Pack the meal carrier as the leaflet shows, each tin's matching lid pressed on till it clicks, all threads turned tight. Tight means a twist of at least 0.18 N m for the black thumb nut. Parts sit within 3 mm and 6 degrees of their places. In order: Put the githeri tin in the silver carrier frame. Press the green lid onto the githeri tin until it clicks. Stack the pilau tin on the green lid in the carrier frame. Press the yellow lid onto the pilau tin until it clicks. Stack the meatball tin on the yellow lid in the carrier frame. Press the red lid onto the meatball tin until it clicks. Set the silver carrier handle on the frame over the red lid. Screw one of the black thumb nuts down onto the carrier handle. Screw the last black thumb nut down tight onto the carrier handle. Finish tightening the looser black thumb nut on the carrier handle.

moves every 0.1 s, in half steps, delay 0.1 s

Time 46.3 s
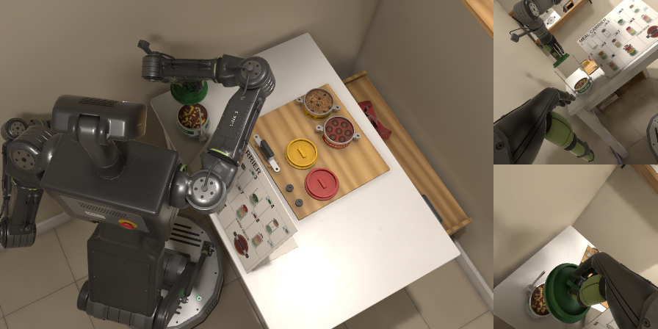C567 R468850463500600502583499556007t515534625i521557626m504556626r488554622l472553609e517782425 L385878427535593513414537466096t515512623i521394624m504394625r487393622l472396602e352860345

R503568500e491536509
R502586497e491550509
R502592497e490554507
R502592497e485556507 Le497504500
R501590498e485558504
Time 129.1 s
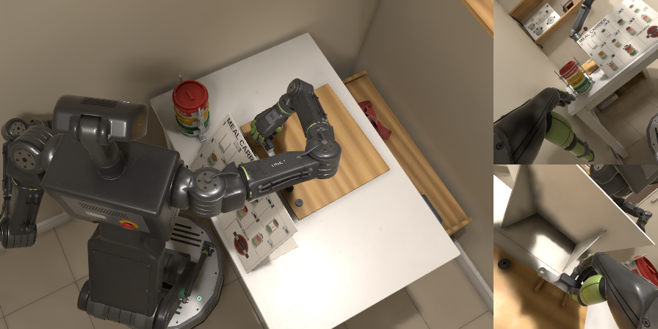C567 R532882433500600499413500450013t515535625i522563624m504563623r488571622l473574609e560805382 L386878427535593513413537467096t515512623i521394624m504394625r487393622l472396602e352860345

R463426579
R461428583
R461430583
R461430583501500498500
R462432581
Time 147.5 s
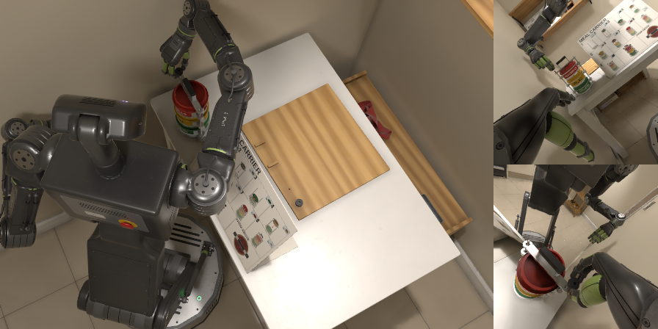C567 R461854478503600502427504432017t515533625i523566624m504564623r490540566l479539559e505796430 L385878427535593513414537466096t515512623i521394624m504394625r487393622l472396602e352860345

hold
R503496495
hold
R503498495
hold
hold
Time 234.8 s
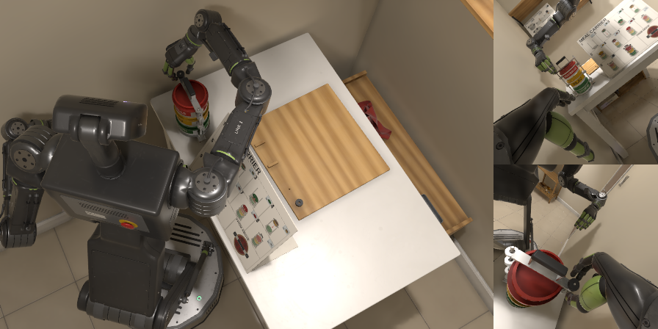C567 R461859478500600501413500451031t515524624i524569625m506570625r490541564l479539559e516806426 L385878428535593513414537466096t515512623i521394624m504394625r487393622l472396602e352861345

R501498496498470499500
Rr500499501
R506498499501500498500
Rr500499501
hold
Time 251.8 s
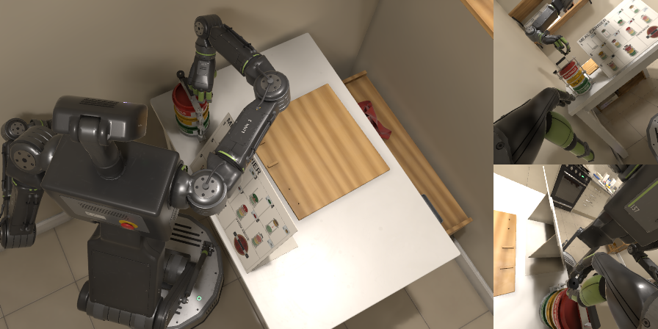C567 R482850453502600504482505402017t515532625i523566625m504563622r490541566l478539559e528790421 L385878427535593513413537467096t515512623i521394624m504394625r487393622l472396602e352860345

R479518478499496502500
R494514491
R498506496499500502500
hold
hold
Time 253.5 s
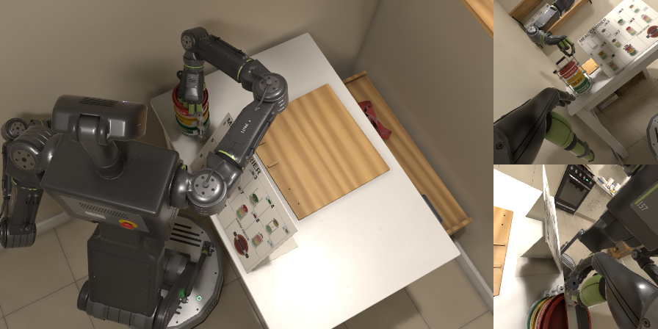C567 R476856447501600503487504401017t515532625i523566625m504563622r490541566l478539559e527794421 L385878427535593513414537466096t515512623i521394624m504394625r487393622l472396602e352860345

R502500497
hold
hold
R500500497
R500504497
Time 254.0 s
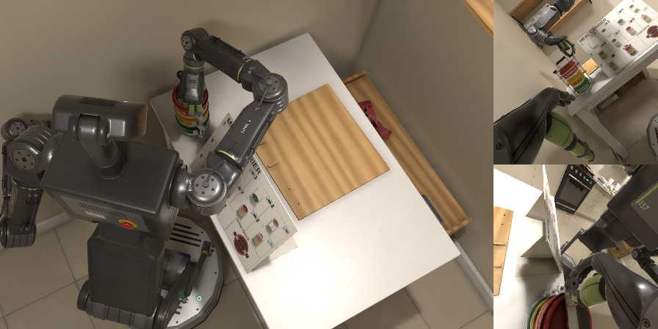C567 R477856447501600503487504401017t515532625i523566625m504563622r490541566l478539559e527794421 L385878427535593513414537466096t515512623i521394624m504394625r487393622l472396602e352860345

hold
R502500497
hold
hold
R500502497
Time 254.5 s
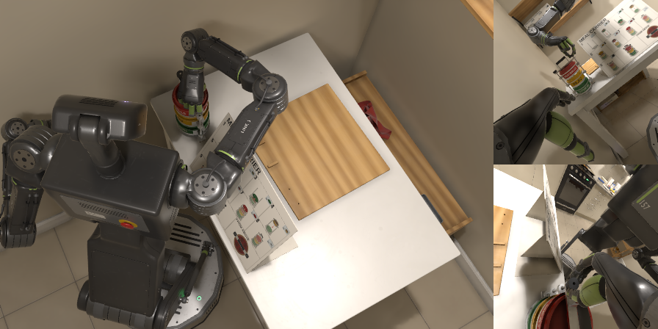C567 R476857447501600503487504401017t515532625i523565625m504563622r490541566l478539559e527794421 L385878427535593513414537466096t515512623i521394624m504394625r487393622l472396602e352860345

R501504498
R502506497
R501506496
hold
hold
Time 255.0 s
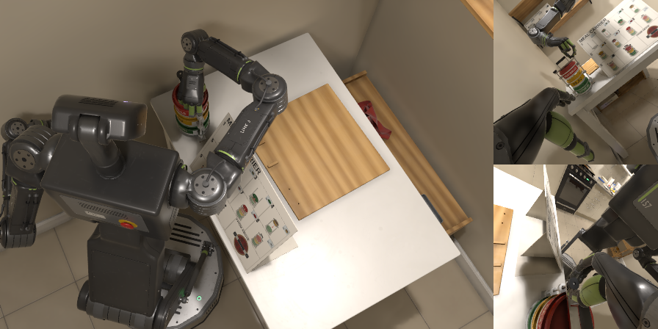C567 R476858447502600504487504401017t514532625i523565625m504563622r490541566l478539559e527795421 L385878427535593513414537466096t515512623i521394624m504394625r487393622l472396602e352860345

R502500497496544502500
R504500498494586505500
R505500496495604504500e569508451
R503500495499604502500
R502500497499606502500e574494434
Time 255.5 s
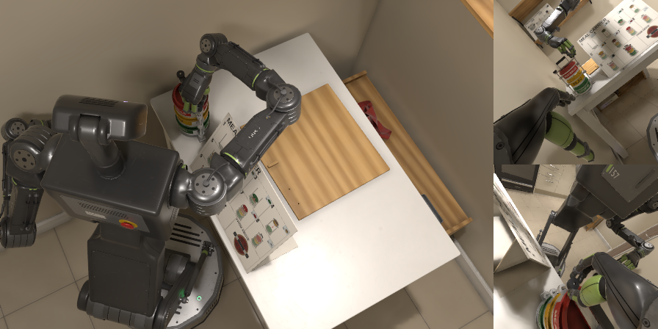C567 R477858447501600500434501425017t513533625i523565625m504564622r490541566l478539559e536797415 L385878428535593513414537467096t515512623i521394624m504394625r487393622l472396602e352860345

R501500496499606502500
R501500496499608502500
R501500496500600503500e552480434
R498500496500562503500
hold
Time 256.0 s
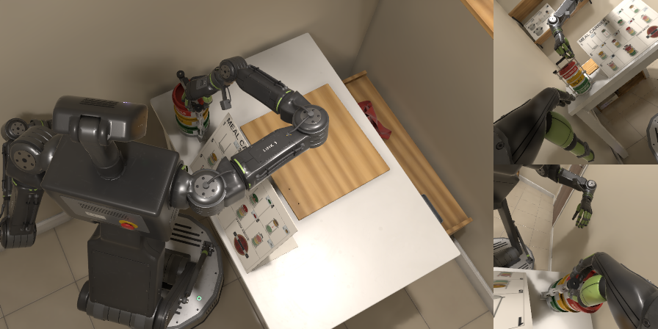C567 R477858446501600500400501507017t513533625i523565625m504564622r490541566l478539559e552794398 L385878427535593513413537467096t515512623i521394624m504394625r487393622l472396602e352861345

R498500499
hold
Rt502515496i499494498m501493497
R500500497t501505499i500498500m500497499
R501500498500494500500t500499500i500501500m500501500
R501498498500458500500t500497500i500503500m499503500
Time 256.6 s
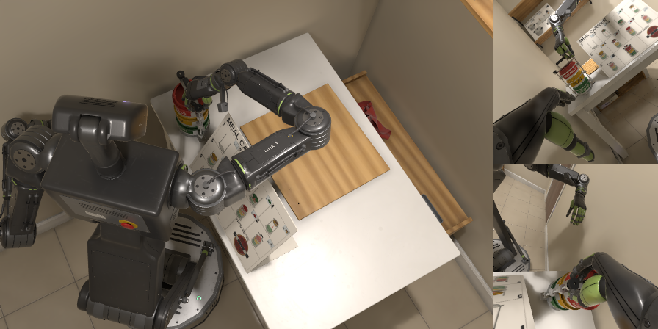C567 R477858446500600500401500511018t512532625i523565625m504564622r490541566l478539559e554793396 L386878427535593513414537466096t515512623i521394624m504394625r487393622l472396602e352860345

R500496500500418500500t500495500i500505500m500505500
R499496502500400500500t501489499i500506500m501508501e445518567
R497498500500396500500t502492499i500502500m502509502
R496498499500394500500t502496499i500499500m502503502e431500566
R497498498500394500500m502497501
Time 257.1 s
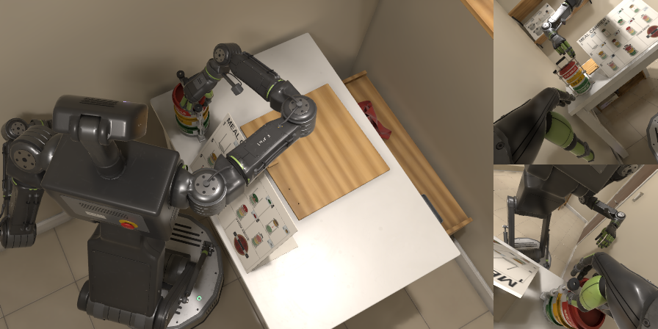C567 R477858447500600500416500445035t513523625i524572625m504573624r490541566l478539559e544797408 L386878427535593513413537466096t515512623i521394624m504394625r487393622l472396602e352860345

R498496499501396498500t501501500m501495501e427494554
R500496497501402498500
R501498498501438498500
R501500498
R501498498501496498500
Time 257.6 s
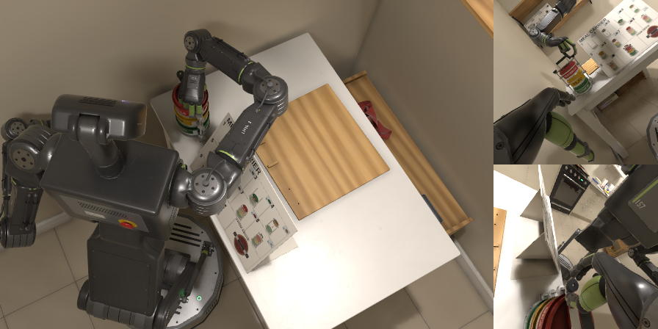C567 R476858447500600500486500401032t515523624i524570625m506570625r490541566l478539559e527797421 L385878428535593513414537466096t515512623i521394624m504394625r487393622l472396602e352860345

hold
Rt500505500i500495500m500495500
Rt500510500
Rt500504500i500495500m500495500
Rt500504500i500495500m500495500
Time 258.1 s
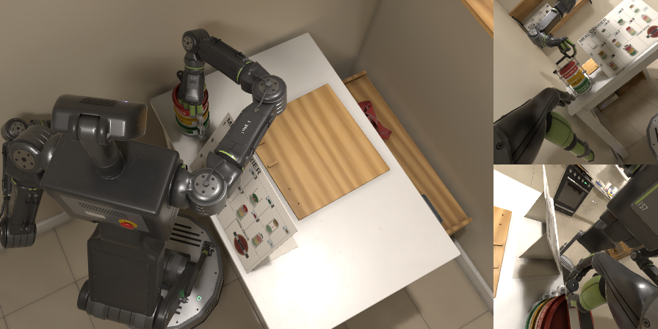C567 R476858447500600500487500401024t515527624i524566625m506567625r490541566l478539559e527797421 L385878427535593513414537466096t515512623i521394624m504394625r487393622l472396602e352860345

Ri500498499m500498499
Rt501509498i499496499m500497498r500500498l500500498
Rt502514496i499495498m500495497r500500497l501500497
hold
Rt502514496i499493498m500493498r500500497l501501497
Rr500500497
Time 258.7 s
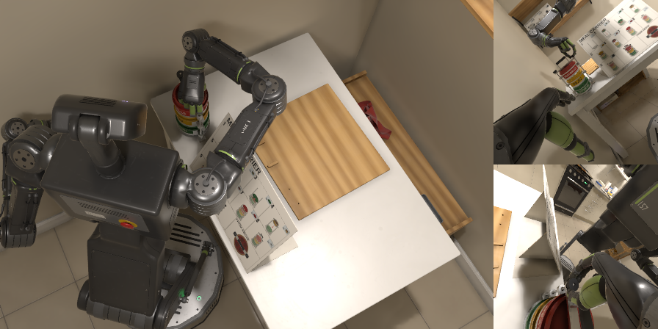C567 R476858447500600500487500401019t515530624i524564625m506564625r490541563l479539557e527797421 L385878428535593513414537466096t515512623i521394624m504394625r487393622l472396602e352860345

Rl500500498
Rt501514496r500500497l500500498
R502498497500508500500
R502498497500544500500r500501497l500501498e525500486
R502498497500582500500 Le499502502
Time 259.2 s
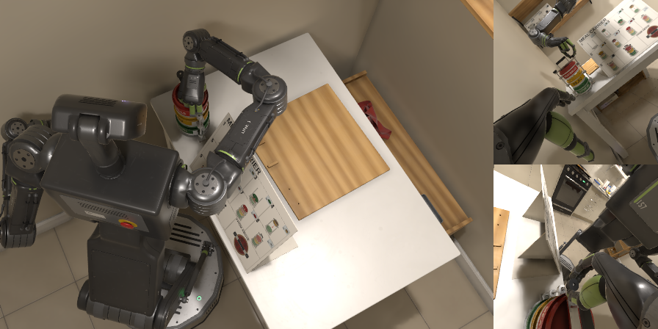C567 R476858447501600500481500402018t514530624i524563625m506563625r491541559l479540553e527797421 L385878428535593513414537466096t515512623i521394624m504394625r487393622l472396602e352860345

R502498497502600501500e568500453
R502498497500602503500t502514496r499501498l500501498
R502498497499606502500e572492436
R501498498500606500500 Le499500502
R501498498500604500500
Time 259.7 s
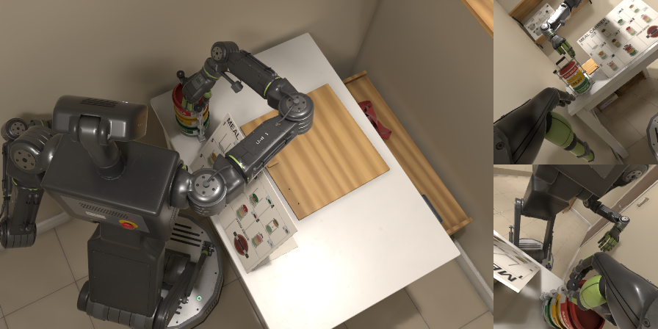C567 R477858447501600500410500456018t514530624i524563625m506564625r490542556l478542551e544796408 L385878427535593513413537467096t515512623i521394624m504394625r487393622l472396602e352861345

R501498498502598501500
R500498497502562501500
R500496497502522501500
hold
R500498497500500500500
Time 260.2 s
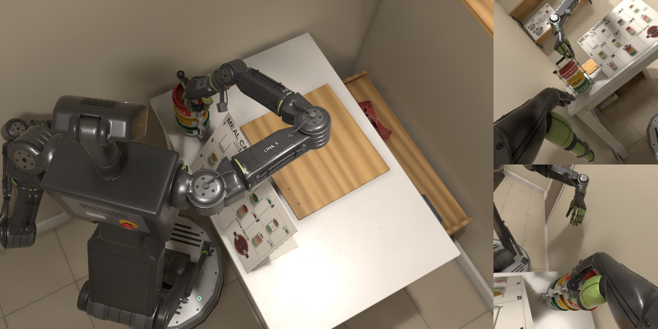C567 R477858446500600500401500511018t514530624i524563625m506564625r490542556l478542551e553793397 L386878427535593513413537466096t515512623i521394624m504394625r487393622l472396602e352860345

hold
Rt502510497i499495499m500495498r500501500
R501498498t501503499i500498499m500498499
Rt500499500i500501500m500501500r500499500
Rt500497500i500503500m500503500r500499500
Rt500495500i500505500m500505500
Rt501494500i500506500m500505500r500500503l500499504
Rt501496500i500503500r500499504l500499503
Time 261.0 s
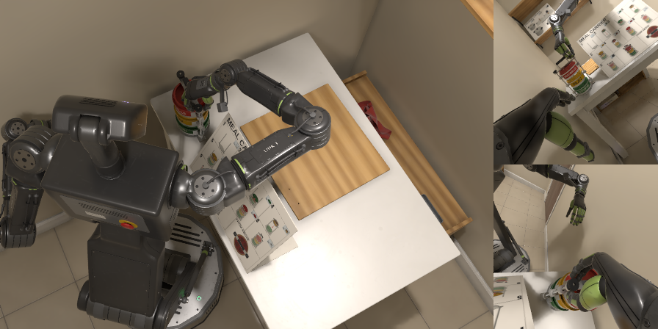C567 R477858446500600500401500511027t514526624i524568625m507568625r490541556l478542551e554793396 L385878427535593513413537467096t515512623i521394624m504394625r487393622l472396602e352860345

Rm500501500r500499507l501498506
R500498500500494500500l500500503
R500498500500458500500r500500503l500500503
R501498498501418498500r500500502l500500502
R498498499500398500500r500500502e445516567
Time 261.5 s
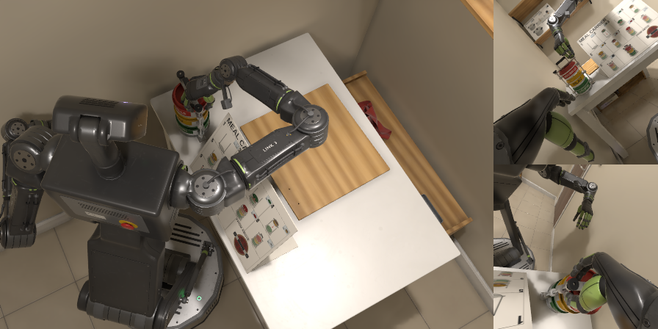C567 R477858446500600500400500490032t515523624i524570625m507570625r490540563l478540557e552794398 L386878427535593513413537467096t515512623i521394624m504394625r487393622l472396602e352860345

R497500500500396500500r500500502
R497498500500396500500r500500502l500500501
R498498499500394500500e426500563
R500498497500394500500
R500498497501402498500l501499501e434492544
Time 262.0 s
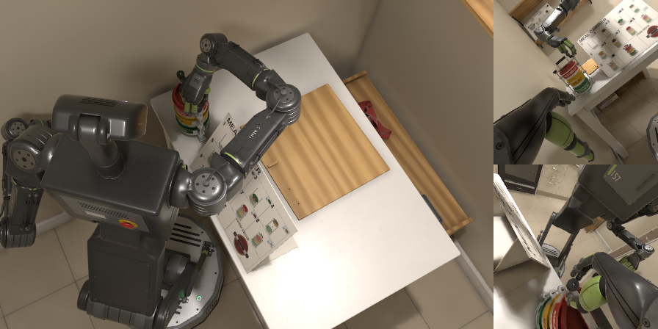C567 R477858447499600500452500412032t515523624i524570625m507570625r490540566l478540559e536797415 L385878428535593513413537466096t515512623i521394624m504394625r487393622l472396602e352860345

R500500497501438498500
hold
hold
hold
R501498498
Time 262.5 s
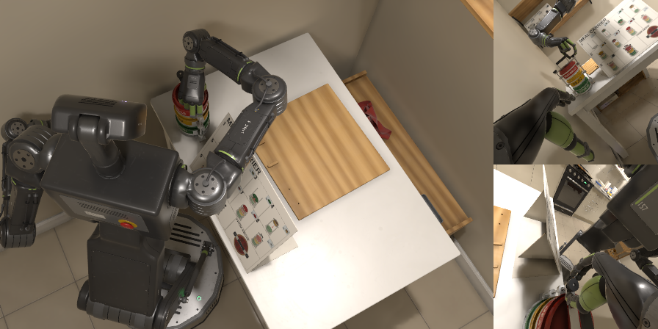C567 R477858447500600500487500401032t515523624i524570625m507570625r490540566l479539560e527796421 L385878427535593513414537466096t515512623i521394624m504394625r487393622l472396602e352860345

hold
R502498497
hold
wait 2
R500498497t500510500i500495500m500495500
hold
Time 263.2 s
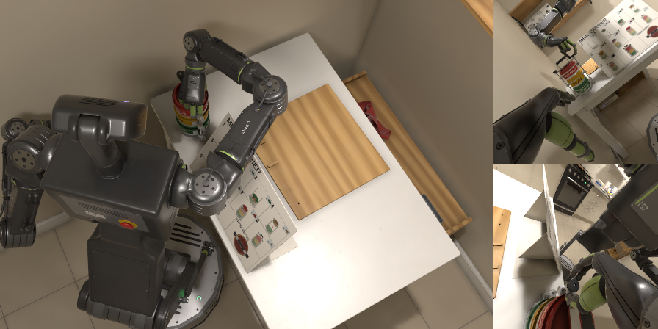C567 R477858447500600500487500401031t515523624i524570625m507570625r490540566l479539560e527796421 L385878427535593513414537466096t515512623i521394624m504394625r487393622l472396602e352860345

Rt500504500i500495500m500495500
R500498497t500498500i500495500m500495500
Rt500503499i500499500m500498499
Rt501510497i499498499m500497498r500500498l500500499
Rt501516496i499497499m499496498r500500497l500500497
Rt501516496i499495499m499495498l501500497
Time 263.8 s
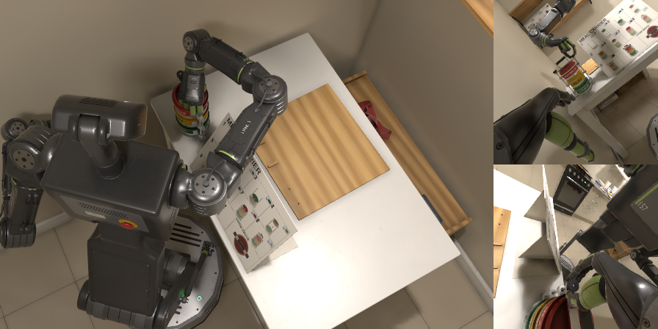C567 R477858447500600500487500401021t515528624i524564625m507564625r490540566l479539559e527796421 L385878427535593513414537467096t515512623i521394624m504394625r487393622l472396602e352860345

Ri499495498r500500497
Rm500494498r500500497l501501497
Ri499495498
Rr500500497
R500498497500522500500r500500497l500500498
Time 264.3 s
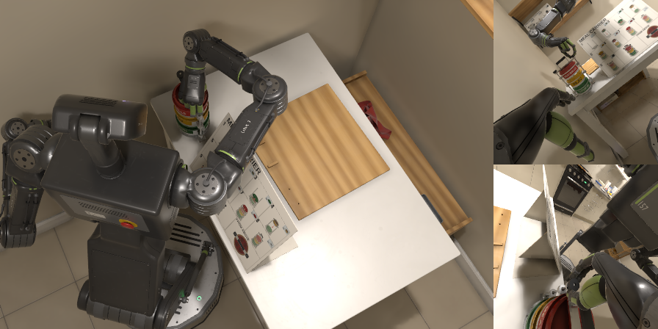C567 R477858447500600500487500401019t515530624i523563625m506564625r490540561l479540555e527796421 L385878427535593513413537467096t515512623i521394624m504394625r487393622l472396602e352860345

R501498496500564500500e538500478
R501498496500594500500t500511497i500496499m500495498r500501497l500500498
R501496496499602502500t500509498i500497500m500496499l500501498
R501496496499604502500e573498439
R500498497500604500500t500511497i499496499m500495498r499501499 Le502500501
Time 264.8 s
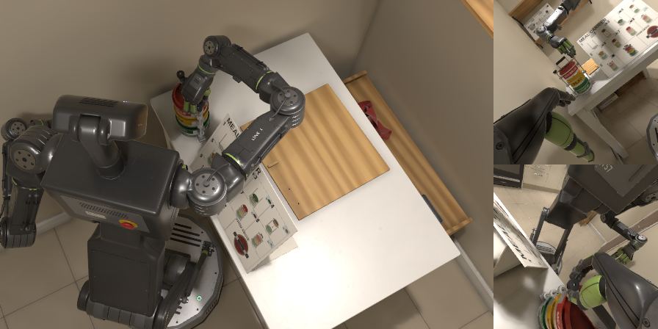C567 R477858447500600500426500432019t515530624i524564625m506565625r490541557l479540552e538797413 L386878427535593513413537467096t515512623i521394624m504394625r487393622l472396602e352860345

R501498498500604500500t501512497l500501499
R501498498500604500500t501513496i499496498m500493497r499502499
R500498500500580503500t502511497i499496499m499494498
R500496500500540503500t501509497
Rt501508498i499497499
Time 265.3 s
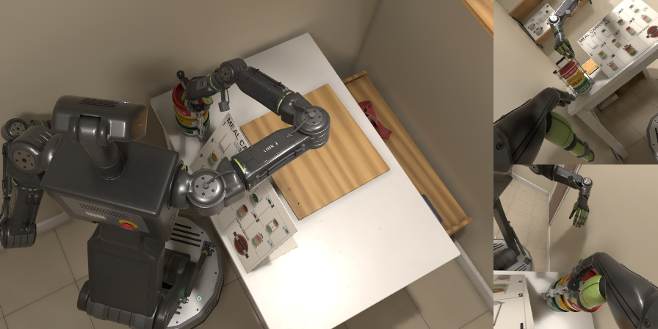C567 R477858446500600500400500509019t514531624i524564625m506566625r490543556l478542551e553793397 L385878427535593513414537466096t515512623i521394624m504394625r487393622l472396602e352860345

Rm500494498
hold
Rt500504499i500498500m500497499
R501498498501502498500t500501500i500500501m499500500
R501498498501478498500t500498500i500502500m500502500
R501498498500436500500t500496500i500504500m500504500
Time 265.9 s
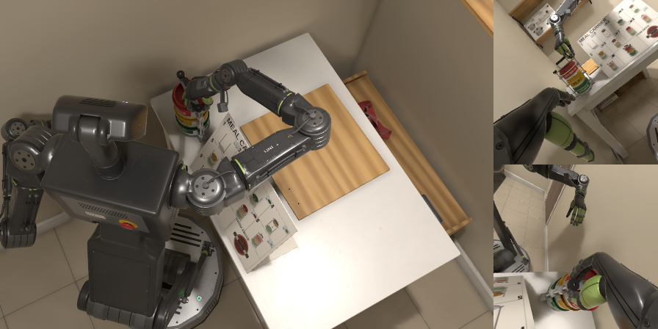C567 R477858446500600500401500511020t515530624i524565626m506566626r490543556l478542551e554793396 L385878427535593513413537467096t515512623i521394624m504394625r487393622l472396602e352860345

R500500500500406500500t500495500m500504500e456516559
R498500499500396500500
R498498499500394500500i500501500m500501500r500499502l500499502
R497498498500396500500t500499500i500501500r500499504l500499503e430500563
R498498499501396498500t500499500i500501500r501497505l501498506 Le501494498
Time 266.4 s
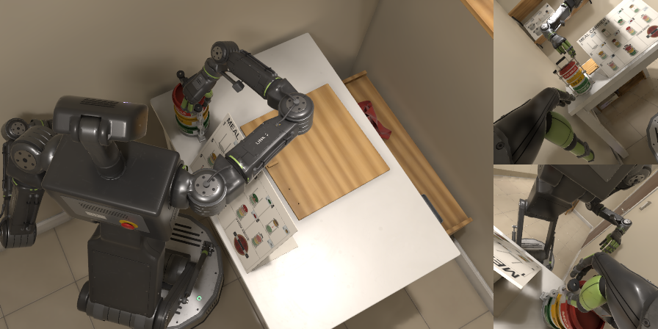C567 R477858446500600500423500437030t515525624i524569625m506571626r490543556l478542551e542797410 L385878428535593513413537467096t515512623i521394624m504394625r487393622l472396602e352861345

R498498499501396498500r500499506l500499504
R500498497500418497500r500500504
R500502497500460497500r500500504l500500502
Rr500500502
R504498498r500500502l501500502
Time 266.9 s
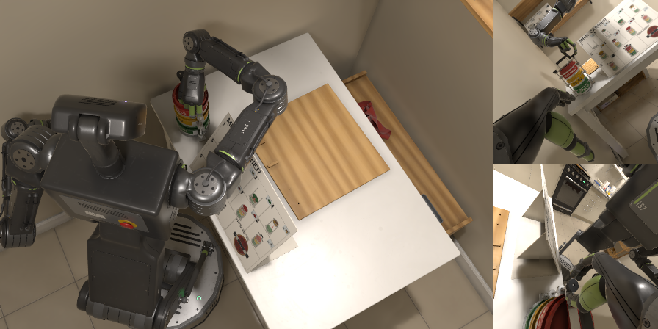C567 R476858447500600500487500401031t514524624i524569626m506570626r490541564l478540556e527796421 L385878428535593513414537466096t515512623i521394624m504394625r487393622l472396602e352860345

hold
Rt501505500i500495500m501494500r500500501l501499502
hold
Ri500494500m500494500
Rt500501500i500499500m500499500
